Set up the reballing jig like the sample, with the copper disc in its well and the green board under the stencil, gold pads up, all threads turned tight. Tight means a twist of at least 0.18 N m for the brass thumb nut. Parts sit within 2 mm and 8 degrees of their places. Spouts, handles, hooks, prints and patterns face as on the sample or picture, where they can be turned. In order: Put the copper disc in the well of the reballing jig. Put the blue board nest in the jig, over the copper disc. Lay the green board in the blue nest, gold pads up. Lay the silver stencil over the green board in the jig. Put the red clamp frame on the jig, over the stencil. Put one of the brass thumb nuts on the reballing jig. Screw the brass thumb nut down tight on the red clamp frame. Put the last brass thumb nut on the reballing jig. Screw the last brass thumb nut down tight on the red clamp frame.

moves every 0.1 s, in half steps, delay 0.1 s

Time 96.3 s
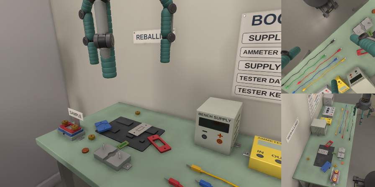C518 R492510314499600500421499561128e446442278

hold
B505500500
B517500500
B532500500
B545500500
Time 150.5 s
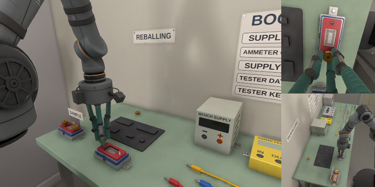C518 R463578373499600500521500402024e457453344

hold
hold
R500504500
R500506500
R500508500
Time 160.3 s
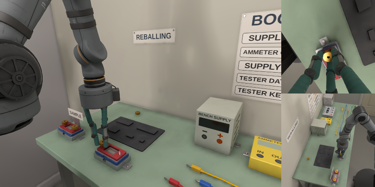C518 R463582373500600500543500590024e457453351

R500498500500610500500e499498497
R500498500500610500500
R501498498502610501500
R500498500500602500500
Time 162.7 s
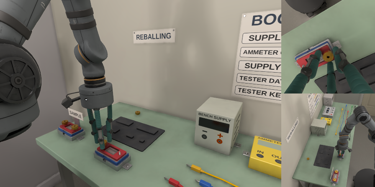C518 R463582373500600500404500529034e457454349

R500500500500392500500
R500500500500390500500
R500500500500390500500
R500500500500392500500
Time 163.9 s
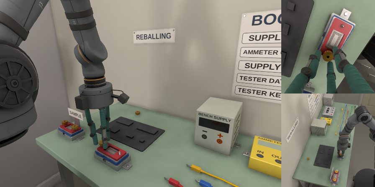C518 R463581373499600500558501419034e458455346

R500500500500484500500
R500500500500564500500e499500496
R500500500500602500500
R501500498500610500500
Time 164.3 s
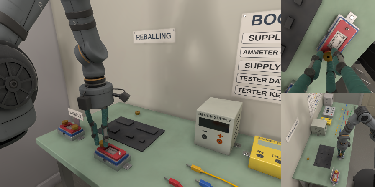C518 R463581373500600500554501416024e458455345

R500500500500610500500
R500500500499610502500
R500500500499610502500
R500500500499610502500
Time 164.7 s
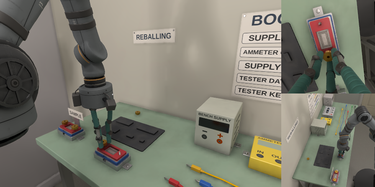C518 R463582373500600500474500403024e458455346

R498500499499610502500
R498500499499610502500
R500500500499610502500
R500500500500608500500
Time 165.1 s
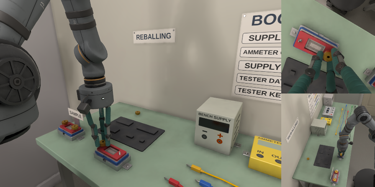C518 R463582373500600500411500454024e457454348

R500500500502608501500e501500496
R499500502502610501500
R500500500502610501500
R499500502502610501500
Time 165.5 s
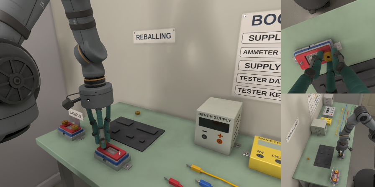C518 R463582373500600500406500535024e457454348

R499500502502608501500
R499500502502608501500
R499500502502610501500
R500500500499610502500
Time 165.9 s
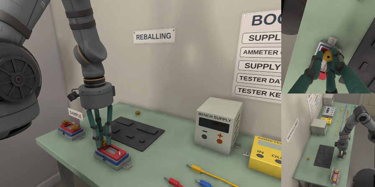C518 R463582373500600500462500593024e457454349

R502500501499608502500
R502498501500608500500
R502498501500610500500
R500498500500610500500
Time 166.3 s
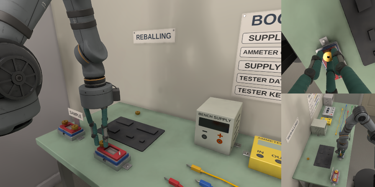C518 R463582373500600500543500590024e457453351

R500498500500608500500
R500498500500610500500
R500498500500610500500
R500498500500602500500
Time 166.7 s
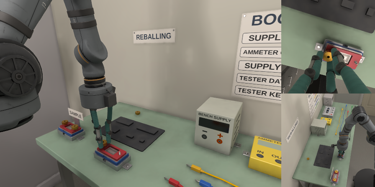C518 R463582373500600500596500529024e457452353

R501498498500562500500
R501498498500522500500e501500492
hold
hold
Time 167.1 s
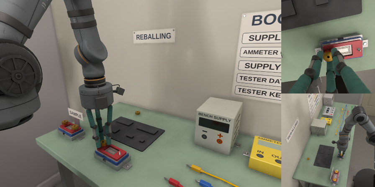C518 R463582373500600500600500490024e457452353

hold
R501498498500454500510
R501498498500406500500
R500500500500390500500
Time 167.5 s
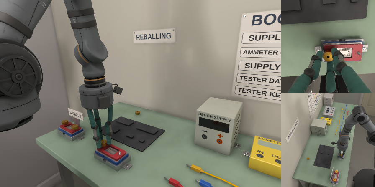C518 R463581373500600500599500514028e457452353

R499500502500392500500
R500500500500392500500
R500500500500390500500
R500500500500390500500
